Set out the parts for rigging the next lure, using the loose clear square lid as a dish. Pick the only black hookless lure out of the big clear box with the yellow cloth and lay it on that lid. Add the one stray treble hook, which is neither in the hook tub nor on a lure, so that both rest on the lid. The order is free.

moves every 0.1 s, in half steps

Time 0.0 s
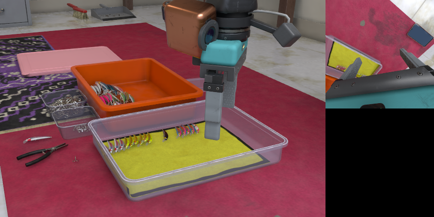C524 R520569383500600500467500406110

R500502500
R498504508500506500500
R495508519500514500500
R489516545500522498500
R484524570500528498460
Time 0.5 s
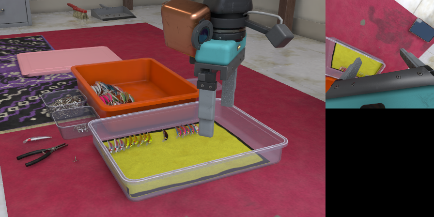C524 R519570388500600500458500409110

R478532596500532500460
R474536611500534500460
R472538619500536500460
R472540619502536500463
R474542619502536500500
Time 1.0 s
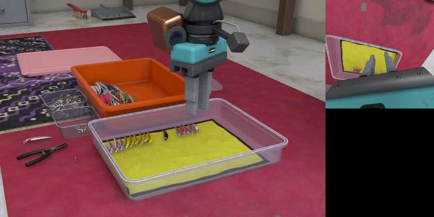C524 R514578413500600499435500424027

R474544619502534500500
R474544619502534500500
R474548619502534500500
R475548617502536500500
R475552615500536500500
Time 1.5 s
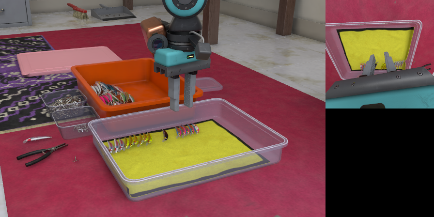C524 R508588440500600500417500444027

R476554613500534500500
R474558613502534500500
R475564609502534500500
R478570606502536500500
R480578594502536500500
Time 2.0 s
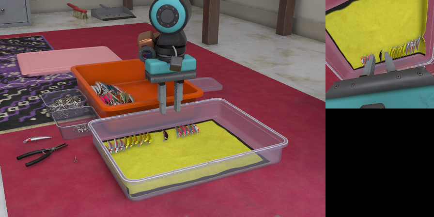C524 R502602464500600499405500469027

R482582578502534500500
R486576554502528500500
R492560531502520500500
R497538512
hold
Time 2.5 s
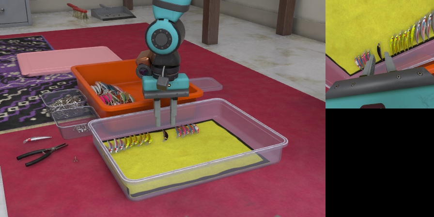C524 R500615474500600500401500485027

hold
R500500500500500500500
R500500500
hold
hold
R500504500500502500500
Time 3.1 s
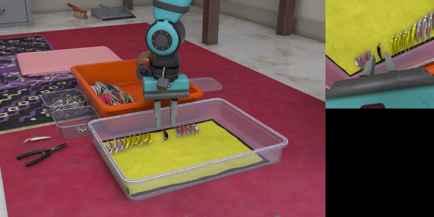C524 R500616474500600500401500485027

R500510500500506500500
R500522498500508500500
R499532498500508500500
R499534498500506500500
R500528500
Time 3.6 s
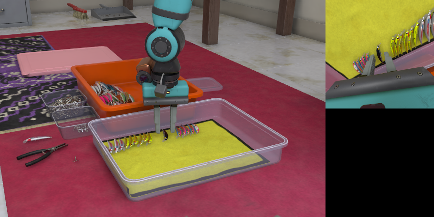C524 R500620474500600500401500490027

R502518500
hold
R500504498
R500502500502500500473
hold
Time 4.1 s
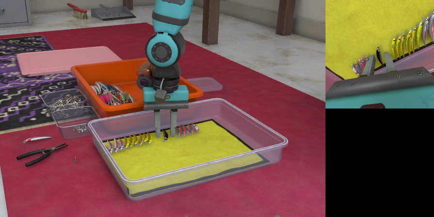C524 R500623473500600500400500491018

R500500500
hold
hold
hold
R500488500
R502470500
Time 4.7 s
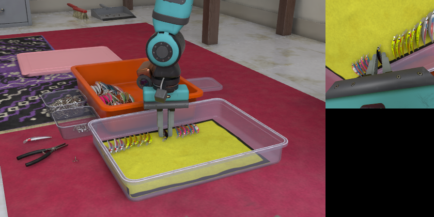C524 R500621473500600500400500491013

R505438503
R514412510
R530396522
R549396535
R569418552499498498500
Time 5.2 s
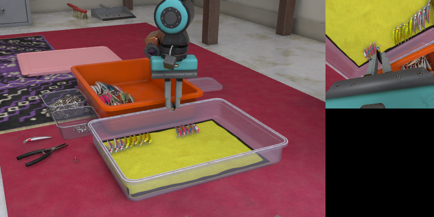C524 R506601478499600500400499490013

R585444565499496498500
R596472578500496498500
R597488582500494500500
R595498590500494500500
R590500595500494498500
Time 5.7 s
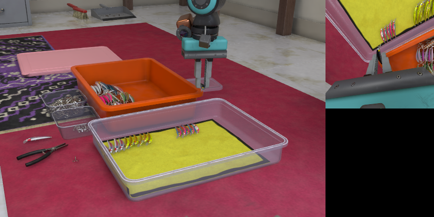C524 R527596496500600499401499487013

R584500602502494499500
R574502607502494499500
R562502615502494500500
R552502620500494500500
R537504625500494500500
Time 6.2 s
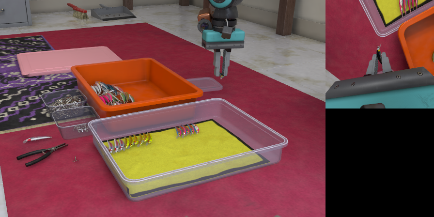C524 R542596521500600499402499482013

R526508628502494499500
R510512631502494499500
R502516630502494499500
R494522629500494500500
R489532625502494500500
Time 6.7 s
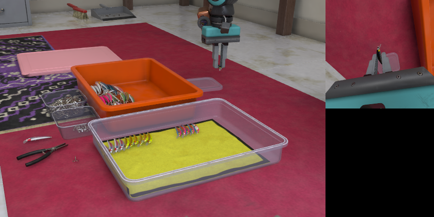C524 R544600550500600499403500477013

R481542623502494500500
R479554614502494500500
R481570598502494500500
R484582579
R489578551
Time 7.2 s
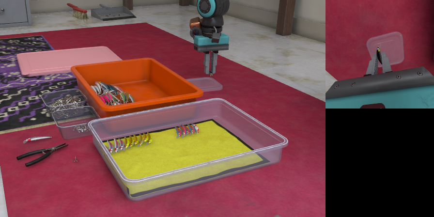C524 R540614573500600499404500473013

R494564525
R498540508
R498524501
hold
hold
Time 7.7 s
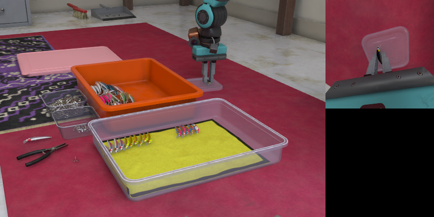C524 R539621575500600500404500473013

hold
R500500498500500500515
hold
R500500500
hold
R500492500
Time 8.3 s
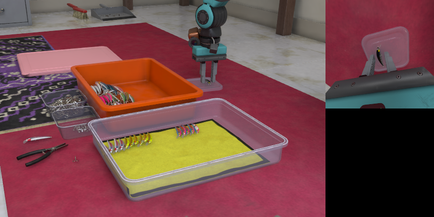C524 R539621575500600500404500473028

R499478498
R492454490
R484426475
R468412455500498500500
R453412432500496500500
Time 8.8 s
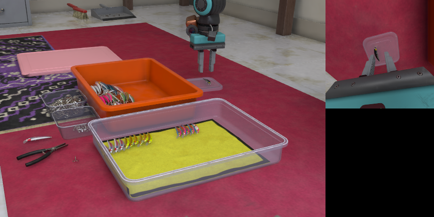C524 R535608570500600500404500473028

R439426415500486500500
R431440404500476500500
R427454397498466500500
R424462394498462500500
R425472390498460500505
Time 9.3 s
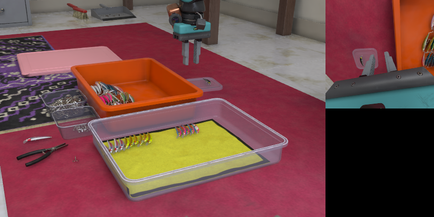C524 R520596548500600500412500453028

R422478392500460500500
R422484392500460500500
R423488390500460500500
R423490390500460500500
R423494390500460500500
